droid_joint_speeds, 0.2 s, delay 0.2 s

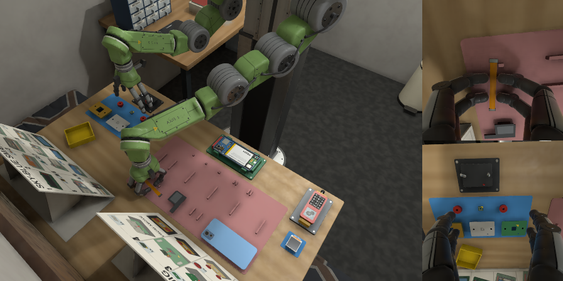R joints 14 -32 81 65 117 152 13, 425 -285 106, 0 0 -100, 0 100 0, 126, tips 18 -74 147, 18 74 147, -18 74 147, -18 -74 147. L joints -22 45 18 20 31 -100 46, 621 -23 0, 0 0 -100, -99 12 0, 13, tips 19 15 130, 18 -14 130, -18 -14 130, -18 14 130. Torso joints 688. Base. Camera 894 444 889, -50 -37 -79, -61 79 1

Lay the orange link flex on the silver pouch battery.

[0.00, 0.00, 0.00, 0.00, 0.00, 0.00, 0.00, 0.00, 0.000, 0.000, 0.000, 0.000, 0.000, 0.000, 0.000, 0.000, 0.000, 0.000, 0.000, 0.000, 0.00, -0.01, 0.01, 0.00, 0.00, 0.00, 0.00, 0.91, 0.000, -0.016, 0.001, 0.000, 0.011, 0.001, 0.000, 0.013, 0.000, 0.000, -0.013, 0.000, 0.000, 0.000, 0.000, 0.00]
